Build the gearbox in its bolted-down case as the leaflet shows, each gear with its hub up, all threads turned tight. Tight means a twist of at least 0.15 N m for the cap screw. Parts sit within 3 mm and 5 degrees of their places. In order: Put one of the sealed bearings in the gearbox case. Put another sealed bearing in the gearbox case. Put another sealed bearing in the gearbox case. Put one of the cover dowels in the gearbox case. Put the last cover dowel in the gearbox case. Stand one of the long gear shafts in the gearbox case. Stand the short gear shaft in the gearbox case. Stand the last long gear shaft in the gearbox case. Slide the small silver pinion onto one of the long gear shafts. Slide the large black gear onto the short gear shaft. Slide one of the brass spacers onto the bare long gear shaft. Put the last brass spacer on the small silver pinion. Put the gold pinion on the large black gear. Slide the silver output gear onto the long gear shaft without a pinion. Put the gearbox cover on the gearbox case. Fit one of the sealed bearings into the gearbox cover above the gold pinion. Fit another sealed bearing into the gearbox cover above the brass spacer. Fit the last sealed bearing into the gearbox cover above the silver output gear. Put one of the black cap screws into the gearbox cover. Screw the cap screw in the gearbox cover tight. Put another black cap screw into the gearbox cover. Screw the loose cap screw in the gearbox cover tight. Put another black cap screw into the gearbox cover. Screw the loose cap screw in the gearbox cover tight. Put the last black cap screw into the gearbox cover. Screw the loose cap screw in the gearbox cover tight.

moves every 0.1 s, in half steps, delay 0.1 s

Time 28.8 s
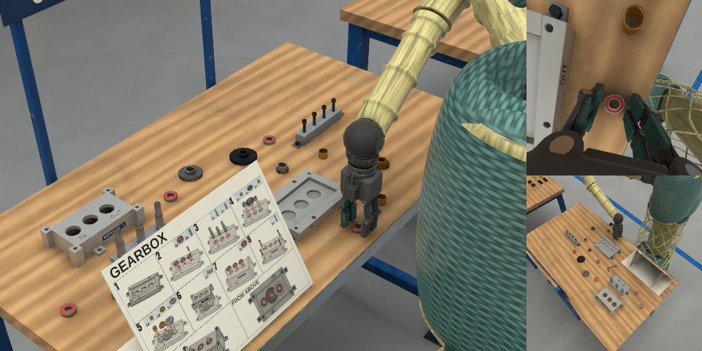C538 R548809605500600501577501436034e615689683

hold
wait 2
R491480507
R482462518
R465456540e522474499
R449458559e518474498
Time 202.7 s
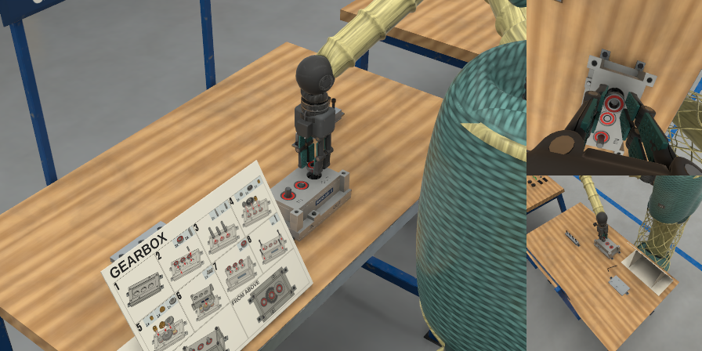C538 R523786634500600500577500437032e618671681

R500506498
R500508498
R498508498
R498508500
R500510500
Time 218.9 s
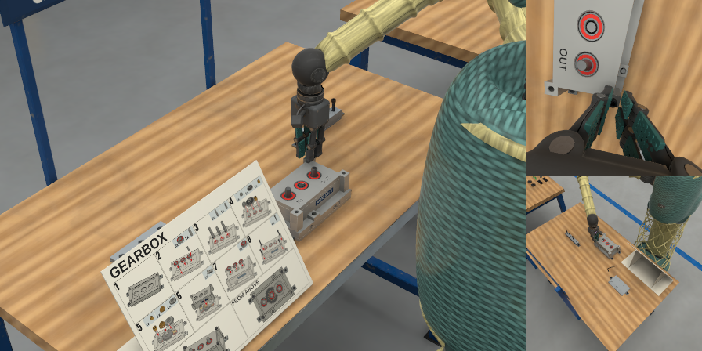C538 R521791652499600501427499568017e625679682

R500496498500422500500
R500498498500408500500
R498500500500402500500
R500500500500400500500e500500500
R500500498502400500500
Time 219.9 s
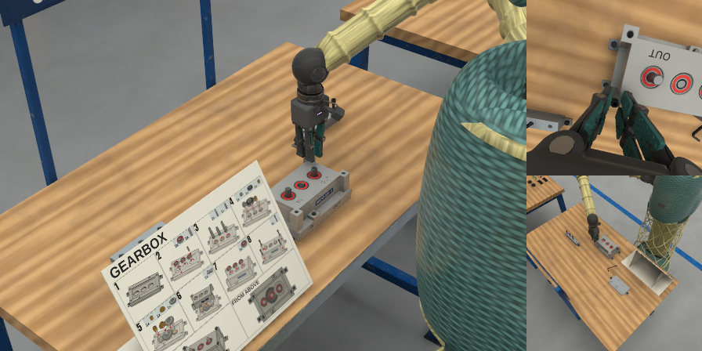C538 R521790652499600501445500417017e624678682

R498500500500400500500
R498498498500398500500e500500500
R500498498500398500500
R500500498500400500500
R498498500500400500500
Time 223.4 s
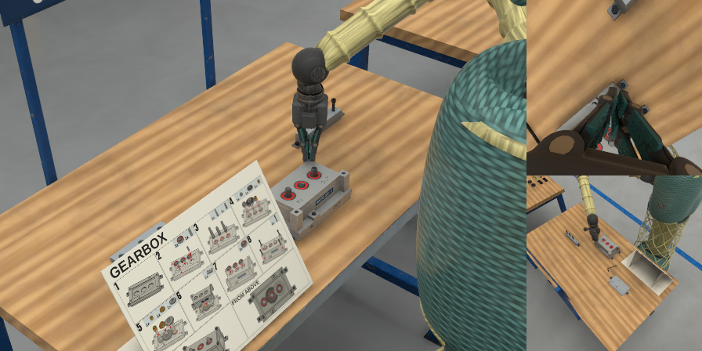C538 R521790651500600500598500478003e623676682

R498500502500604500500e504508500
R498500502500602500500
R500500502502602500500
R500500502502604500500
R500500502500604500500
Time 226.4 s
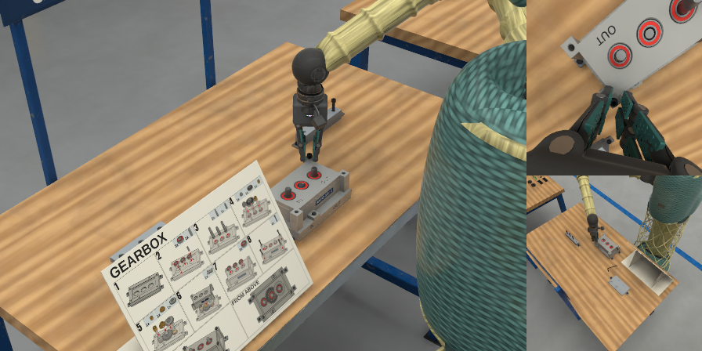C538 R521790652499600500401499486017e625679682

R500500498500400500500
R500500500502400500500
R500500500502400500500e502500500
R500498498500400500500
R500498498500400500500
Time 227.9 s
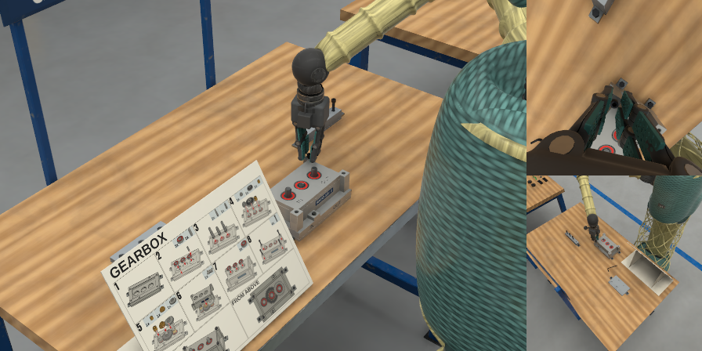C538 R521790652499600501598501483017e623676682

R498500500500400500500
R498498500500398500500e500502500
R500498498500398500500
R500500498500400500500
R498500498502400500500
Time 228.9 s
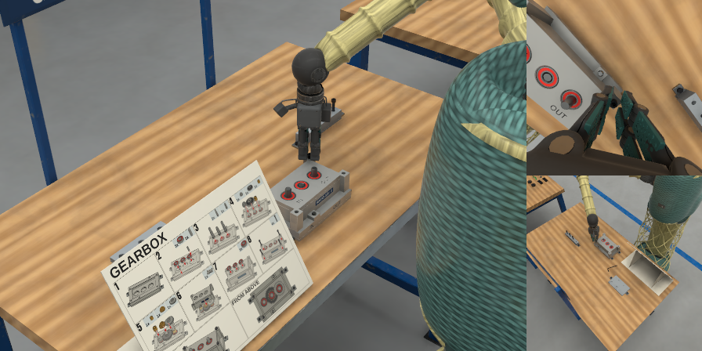C538 R521790652499600501509500600014e623675682

hold
hold
hold
R500500502500526500500
R500500502500554500500
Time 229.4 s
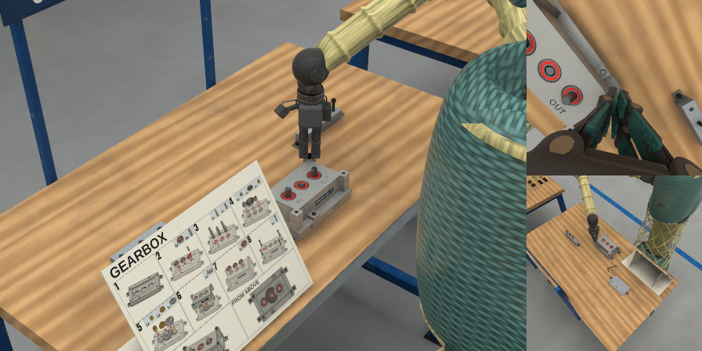C538 R521790651499600500511500599004e623675682

R500500502502578500500
R498500502502594498500e502504502
R498500502500602498500
R498500502500604500500
R500500502500604500500
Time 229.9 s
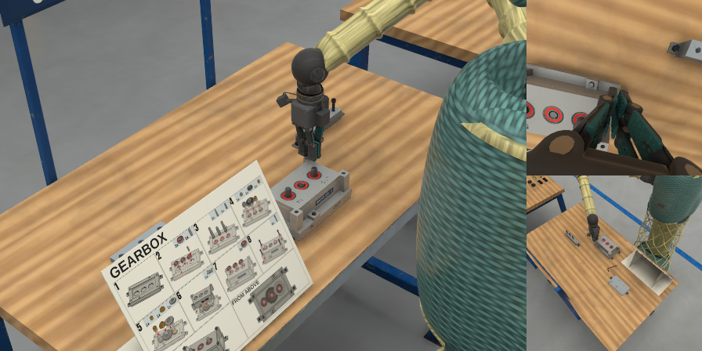C538 R521790651500600500575500566004e623676682

R500500502500604500500
R500500502502602500500e502506500
R498500502502602500500
R498500502500604500500
R498500502500604500500
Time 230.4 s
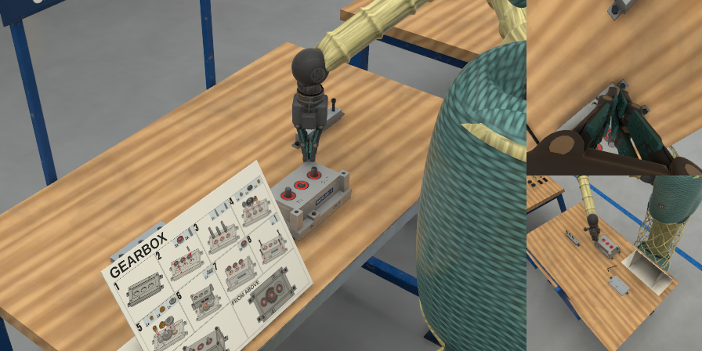C538 R521790651500600500598500478004e623676682

R500500502500602500500e504506500
R500500502502602500500
R500500502502604500500
R498500502500604500500e502506500
R498500502500604500500
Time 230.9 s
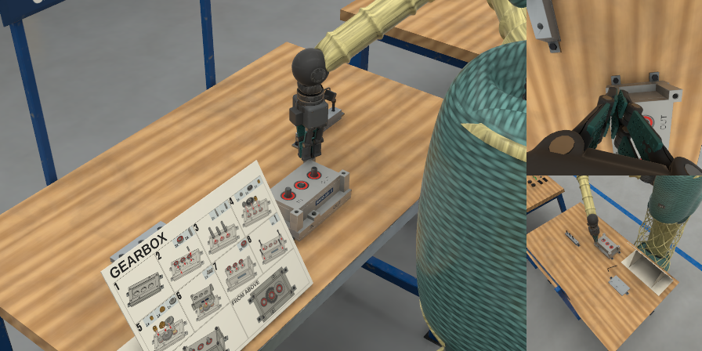C538 R521790651500600500530500405003e623677682

R500500502502602500500
R500500502502602500500
R500500502500604500500e502508500
R500500502500604500500
R500500502500602500500
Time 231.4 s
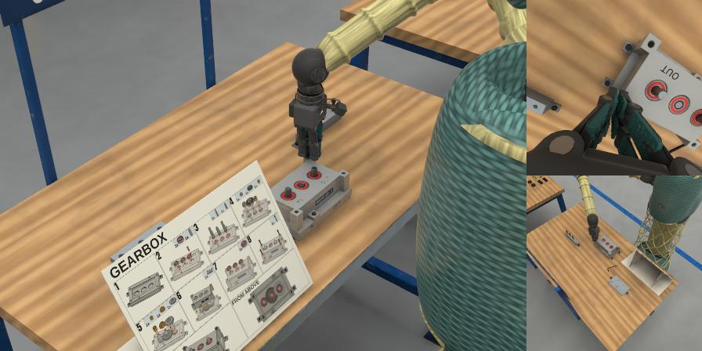C538 R521791651499600500448500414003e624678682

R498500502500602500500
R498500502500604498500e502508502
R498500502500604498500
R500500502500604500500
R500502502502602500500
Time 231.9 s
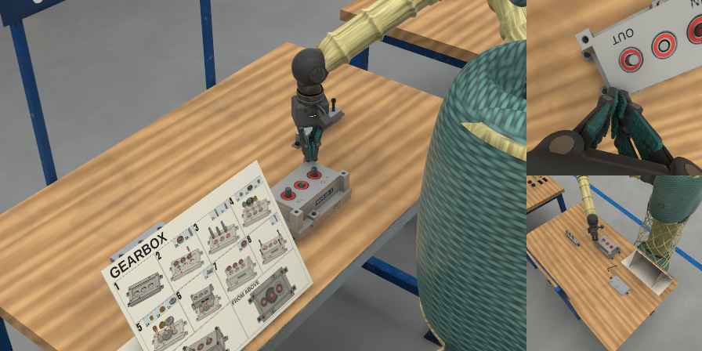C538 R521791651500600500400500491003e624679682

R500502502502602500500
R498500502500594500500e502508500
R498500502500578500511
R500500502500550500500
R500500502500522500500
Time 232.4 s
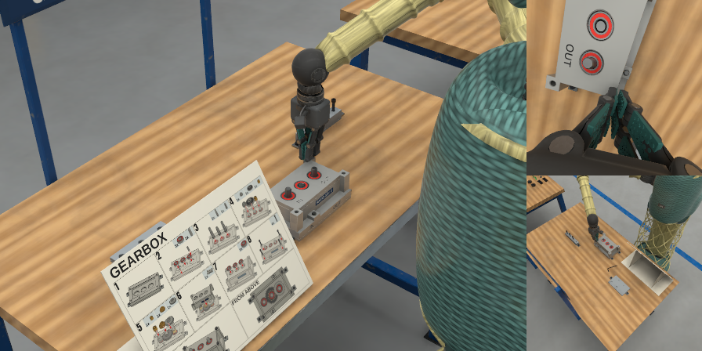C538 R521791651500600500425500566003e625680682

hold
hold
hold
hold
hold
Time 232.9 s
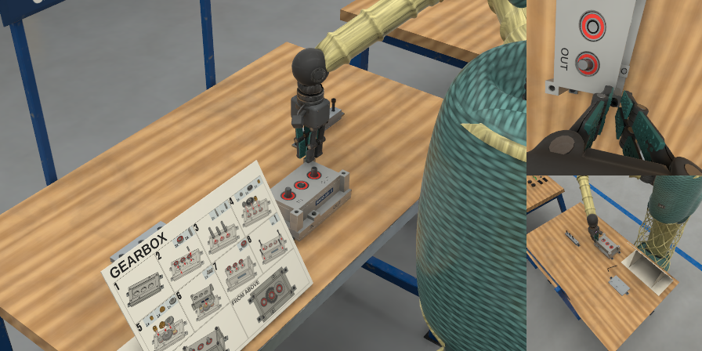C538 R521791652500600500428500569017e625680682

hold
hold
R498500498502476500500
R498500498502448500500
R498500498500424500500
R500498498500408500500
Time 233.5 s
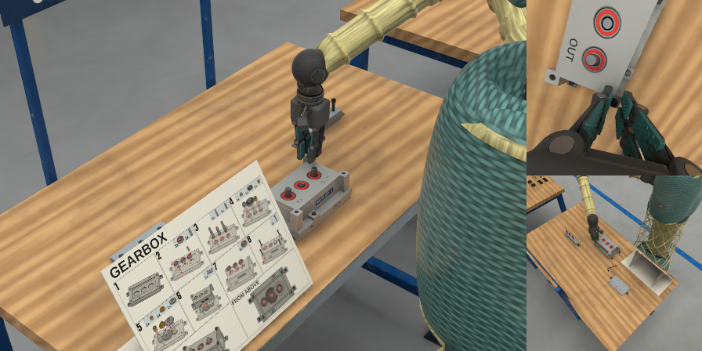C538 R521791652500600501413499549017e624680682

R500500498500402500500e500502500
R500500498500400500500
R500500500500400500500
R500498500500398500500
R500500498500398500500
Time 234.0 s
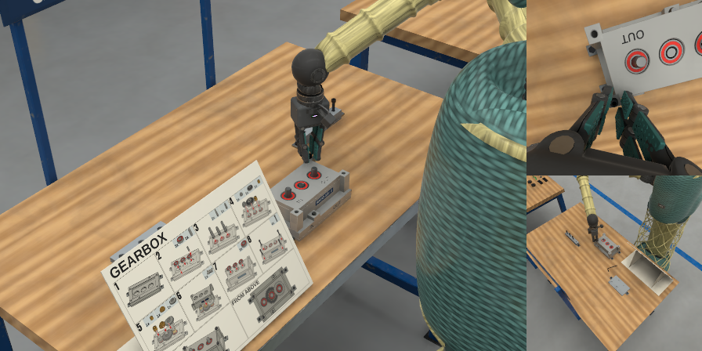C538 R521791652500600500413500451017e624678682

R500498498500400500500e500500500
R500498500500400500500
R500500500500400500500
R498500500500400500500
R498498498502400500500
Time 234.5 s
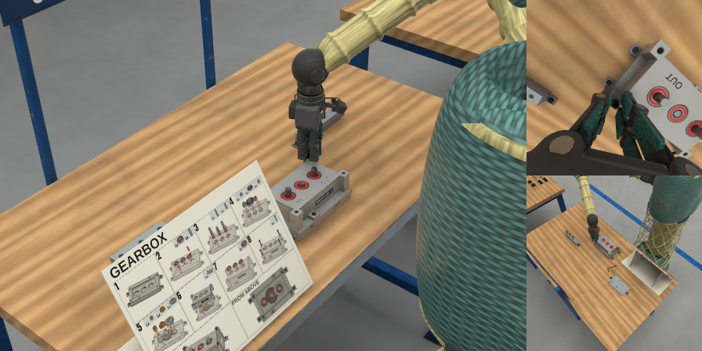C538 R521791652500600500489500401017e623677682

R500498498500400500500e500502500
R500500498500400500500
R500500500500400500500
R500498500500398500500
R500500498500398500500
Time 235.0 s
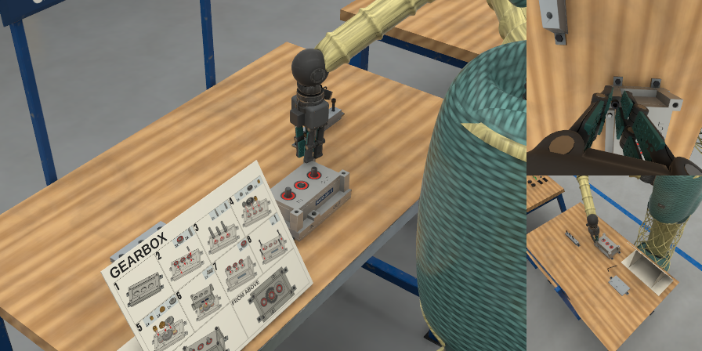C538 R521791652500600501567501426017e623677682

R500500496500400500500e500502500
R498498498500400500500
R500498500500400500500
R500500500500400500500
R498500498500400500500
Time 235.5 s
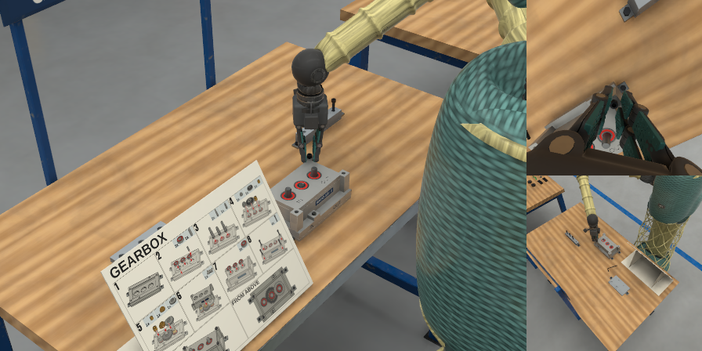C538 R521791652500600501599500511017e623676682

R498498498500400500500e498498500
R500498500500400500500
R502500500500400500500
R500500498500400500500
R500500498500410500500e500500500
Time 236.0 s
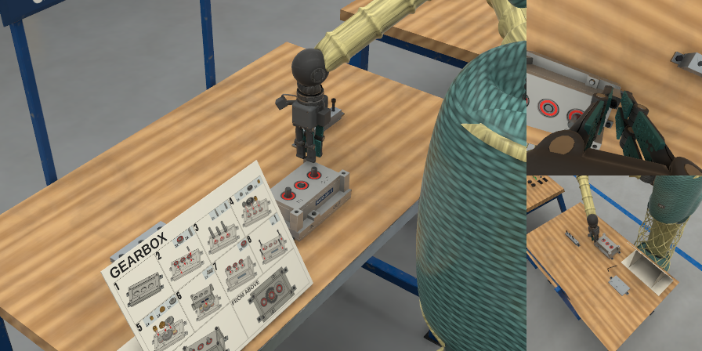C538 R521791652500600500541500591017e622675682

R500498498500426500483
R500498498500452500500
R500498498500480500500
hold
R500500502500500500500
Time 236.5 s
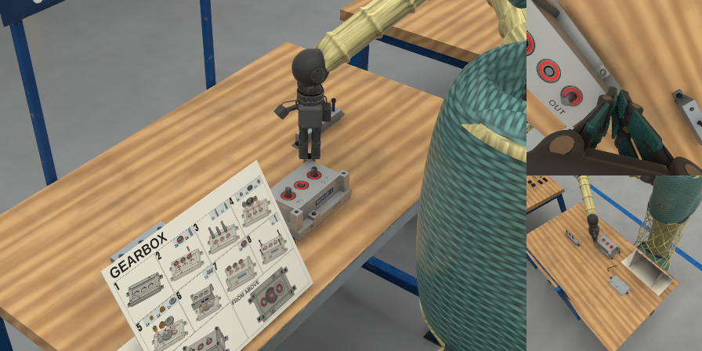C538 R521791651500600500504500600004e622675681

hold
hold
R498502502502526500500
R498502502502554500500
R500502502500578500500e506510503
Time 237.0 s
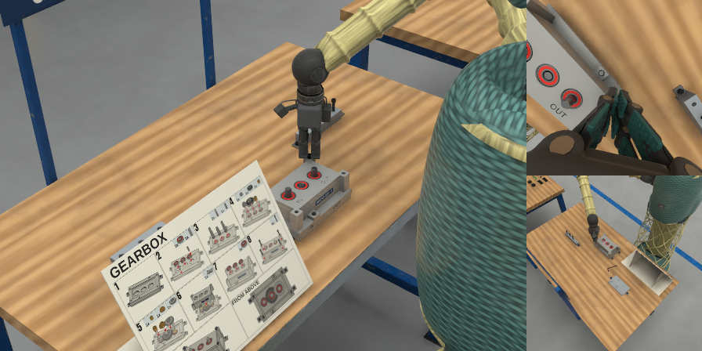C538 R521791651500600501523500597004e622674681

R500502502500594500500
R500502502500600500500
R498502502500602500500
R498502502500602500500
R498502502500602500500e502506500
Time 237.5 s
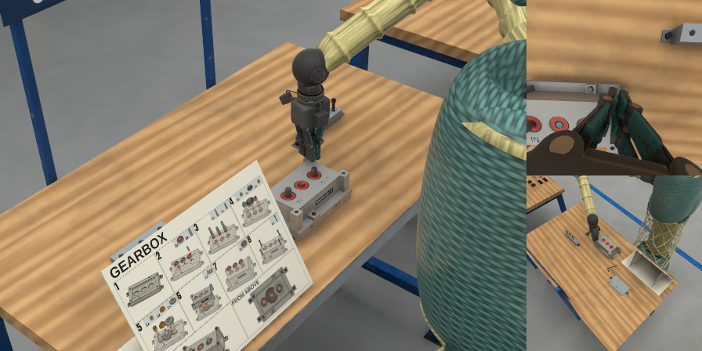C538 R521791651499600500586500550004e623676682

R500502502500602500500
R500502502500602500500
R500502502500604500500
R498502502500604500500e498506500
R498502502500602500500
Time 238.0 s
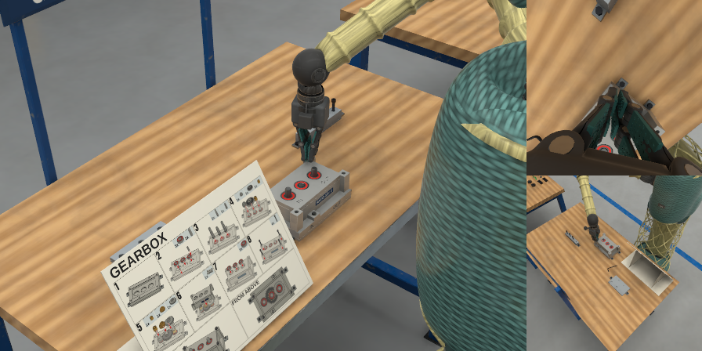C538 R521791651499600500591501459003e623676682

R498502502500602500500
R498502502500602500500e504506502
R500502502500602500500
R500502502500602500500
R500502502500602500500
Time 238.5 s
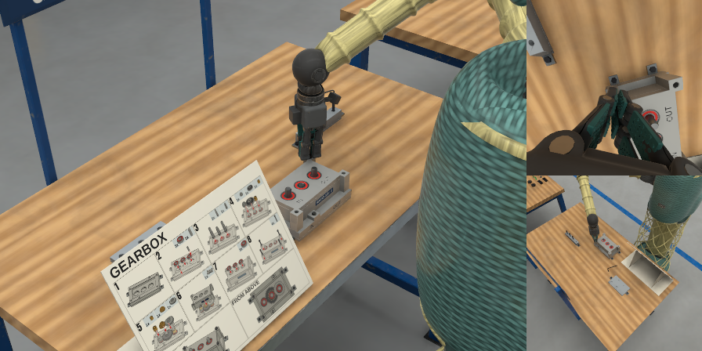C538 R521791651499600500521500402003e624677682

R498502502500602498500e498504500
R498502502500602498500
R498502502502602500500
R500502502502604500500e504508502
R500502502500604500500
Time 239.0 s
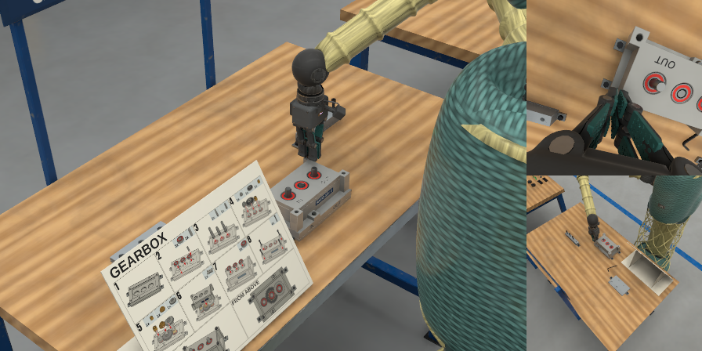C538 R521791651500600500433500425003e624678682

R500502502500602500500
R500502502500602500500
R498502502500602500500
R498502502500602498500e498506500
R498502502500602498500
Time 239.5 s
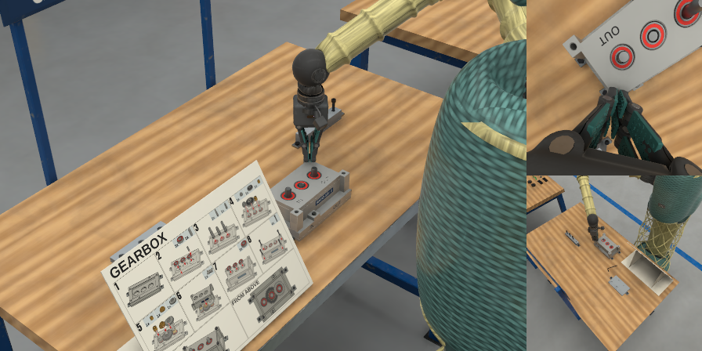C538 R521791651499600500401499510003e624679682

R500502502500592500500
R500502502502576500511
R500502502502550500500
R500502500500522500500
R498500498500506500500
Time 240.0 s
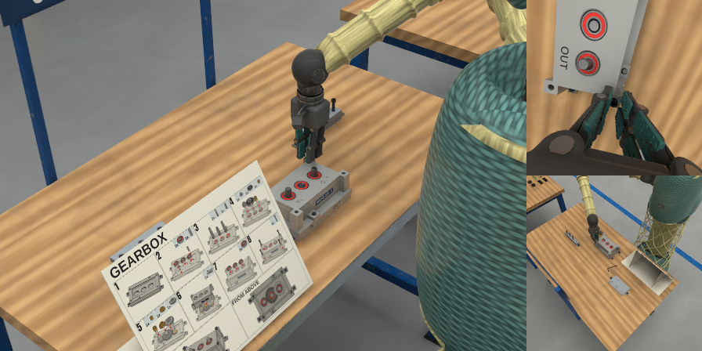C538 R521791652500600501428499569017e624680682

hold
hold
hold
R500500500
hold
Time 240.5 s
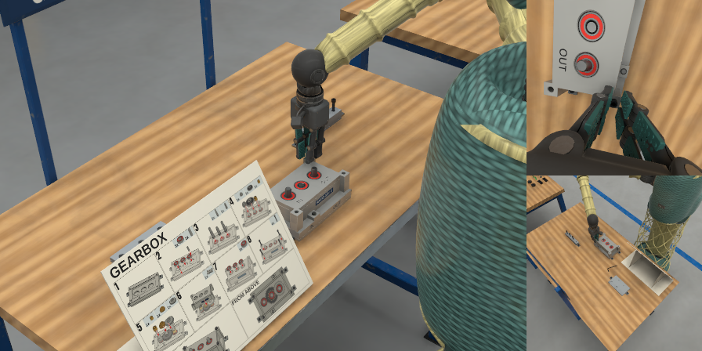C538 R521791652500600501428499570017e624680682

hold
R500498498500484500500
R500500498500460500500e502506500
R500500498500434500500
R500500500500414500500
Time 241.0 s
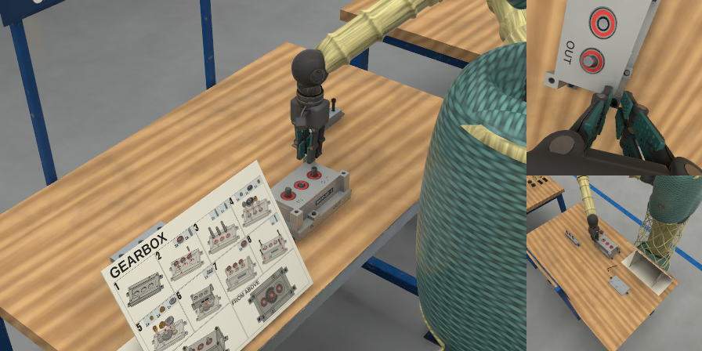C538 R521791652500600501416499554017e624680682

R498498500500404500500
R500498498500400500500
R500498498500398500500
R500500498500398500500e504502502
R498500500500400500500
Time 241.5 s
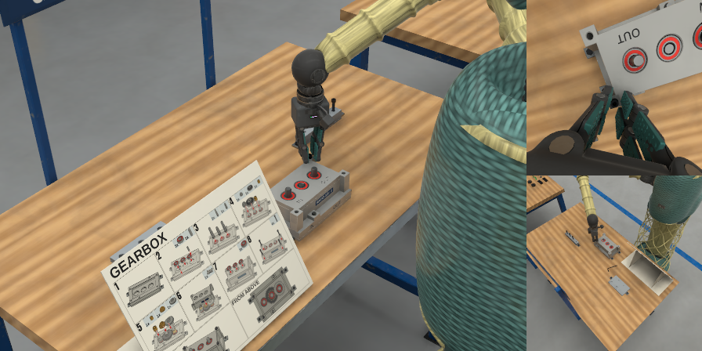C538 R521791652500600500406500466017e624679682

R500500500500400500500
R500500498500400500500
R500498498500400500500
R500498498500400500500
R498498498500400502500e504502500
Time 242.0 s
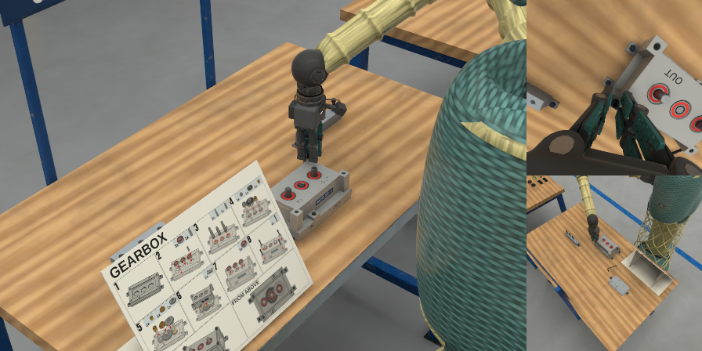C538 R521791652500600501472500404017e623678682

R498500498500400502500
R500500500500400500500
R500498500500400500500
R500498498500400500500
R500500498502400500500e502500500
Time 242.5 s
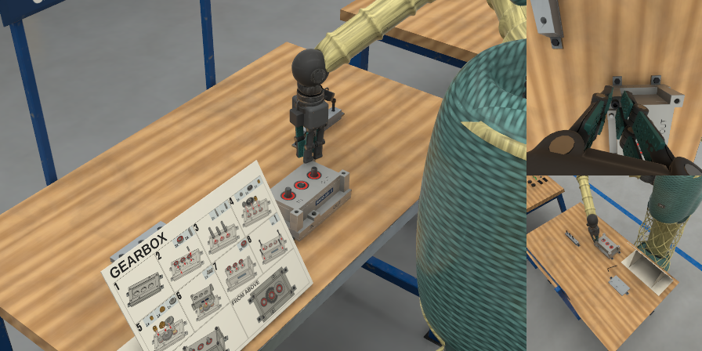C538 R521791652499600500568500427017e623677682

R500500498502398500500
R500500498500398500500
R498498500500400500500
R498498500500400500500e500502500
R500498498500400500500
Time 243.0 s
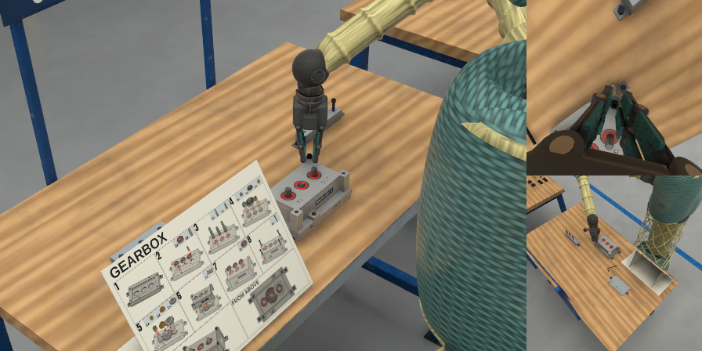C538 R521791652499600500599501513017e623676682

R502500498500400500500
R500500500502400500500
R498500500502400500500
R498498498500400500500
R500498498500404500500e500500500
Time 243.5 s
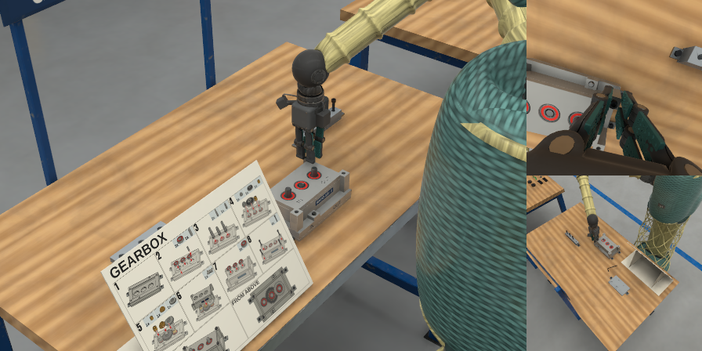C538 R521791652499600500548500588017e622675682

R500498500500418500500
R500500500500440500483
R500500498500470500500
hold
hold
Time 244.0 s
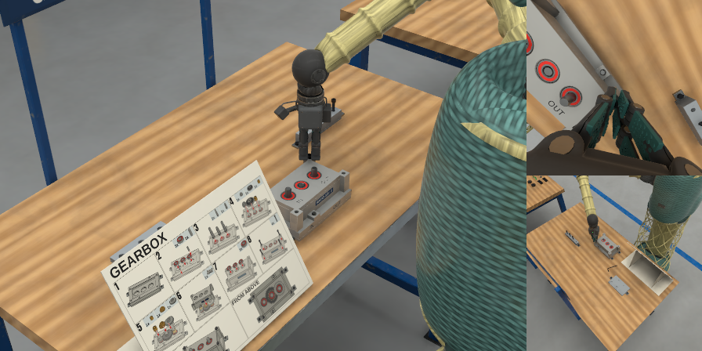C538 R521791651499600500504500600005e622675682

hold
hold
R498498502502526500500
R498498502502554500500
R498498502500578500500e502506500
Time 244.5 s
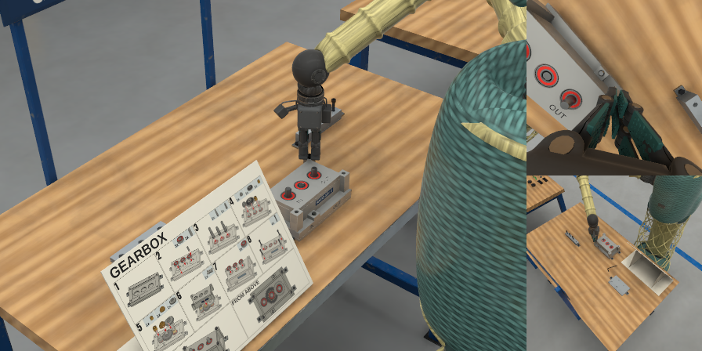C538 R521791651499600500523500597005e622675682

R500498502500594500500
R500498502500600500500
R500498502500602500500
R498498502500604498500e504506502
R498500502500602498500
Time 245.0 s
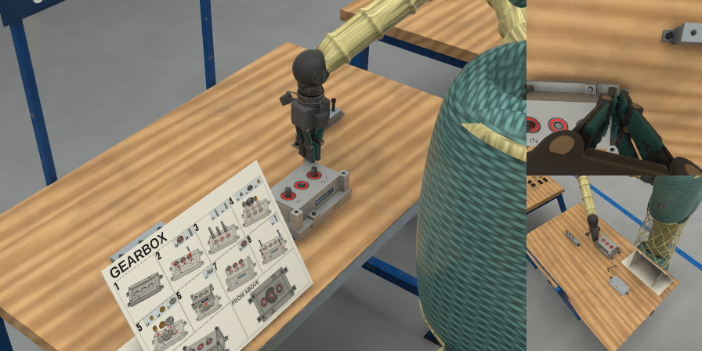C538 R521791651499600500586500551005e622675682

R498500502500602500500
R500500502500602500500
R500500502502604500500
R500500502502604500500e504506500
R500500502500602500500
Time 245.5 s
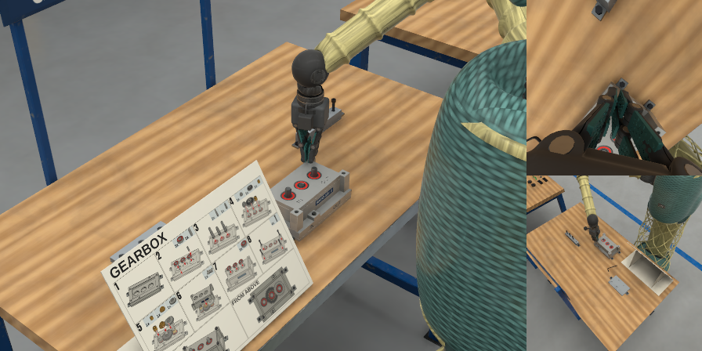C538 R521791651500600500592500460004e623676682

R500500502500602500500
R500500502500602500500
R500500502500602500500e502506500
R500500500500604500500
R500500500500604498500
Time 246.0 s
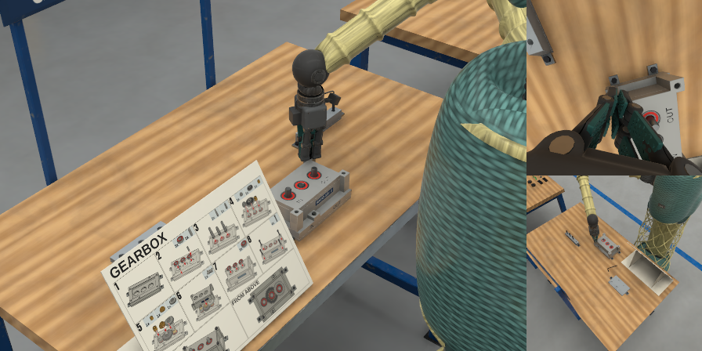C538 R521791651499600500522500402004e623677682

R498500500500602498500e502506502
R498500500500602500500
R500500502500602500500
R500500502500602500500
R498500502500602500500
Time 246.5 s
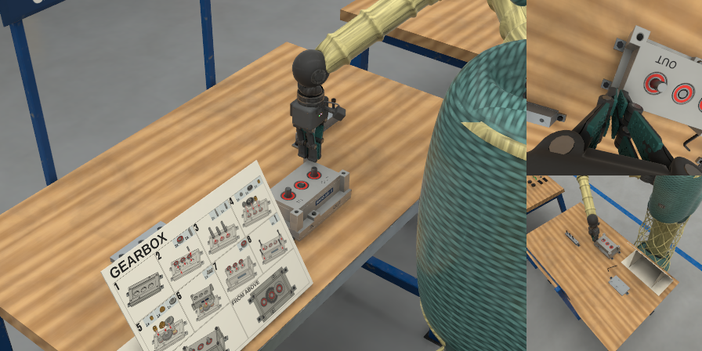C538 R521791651499600500426500432004e624679682

R498500502500602500500e502506500
R498500502500602498500
R498500502500602498500
R498500502502602500500
R500500502502602500500e504508500
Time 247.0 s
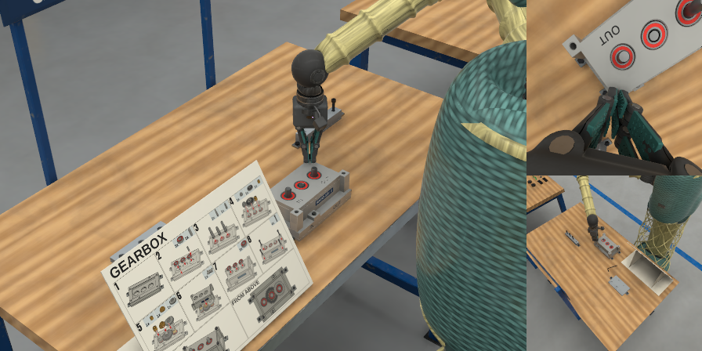C538 R521791651500600500402500519004e624679682

R500500500500496500500
hold
hold
hold
hold
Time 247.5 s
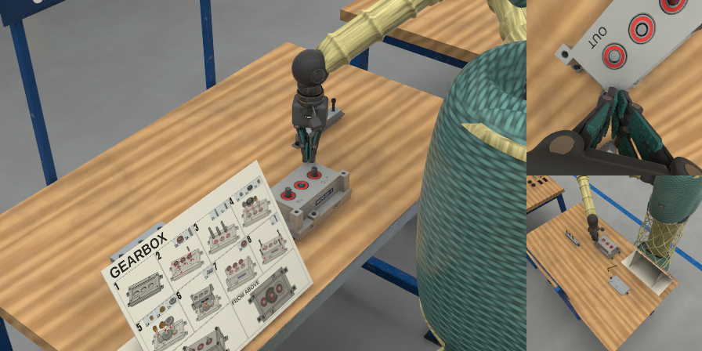C538 R521791651500600500401500517004e624680682

R500500500
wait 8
R500500500500500500512
hold
hold
hold
hold
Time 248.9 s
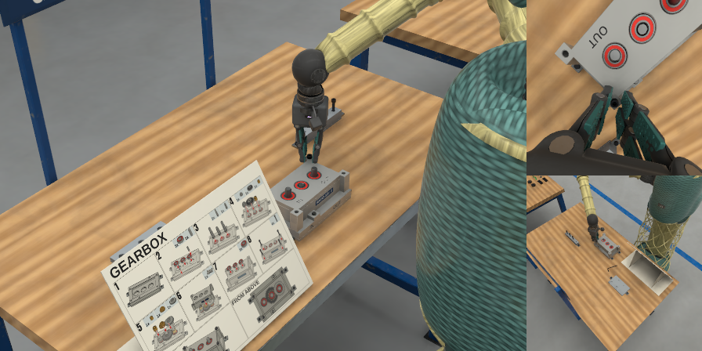C538 R521791652500600500401500517018e624680682

hold
hold
R499480506500496500500
R502466520500488500522
R506472555500470500500
R510490588500450500500
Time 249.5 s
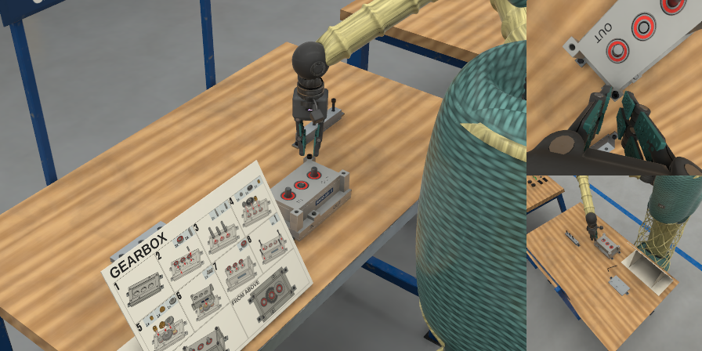C538 R522786657500600500400500506038e628678682

R512500606500440500500
R513502612502436500500
R513498612502436500500
R512496610502436500500
R510498604502438500500e514510500
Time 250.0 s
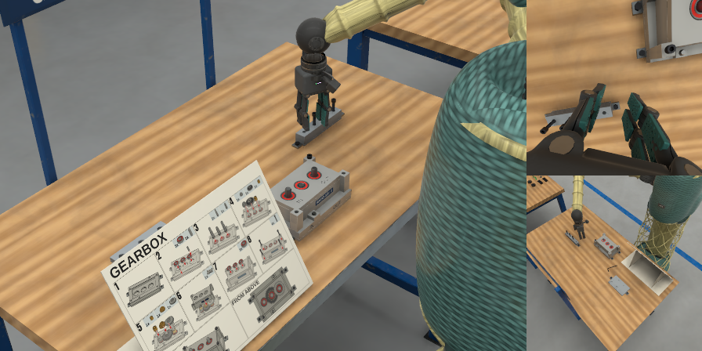C538 R525786684500600500411500455040e635680682

R509500594502446500500e508514501
R508500573502458500500
R504498549502470500500
R503498523502484500500
hold
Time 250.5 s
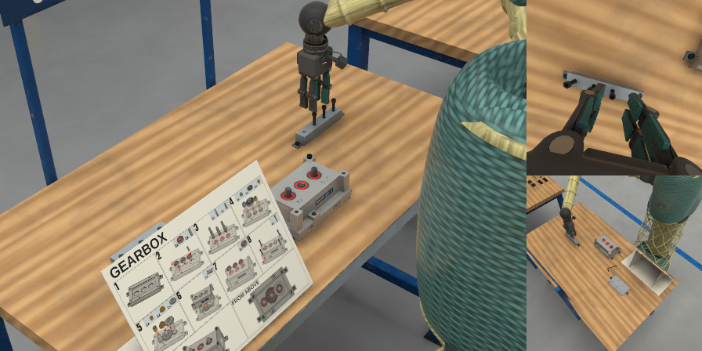C538 R527786705500600500436500423040e636682682

hold
hold
hold
hold
hold
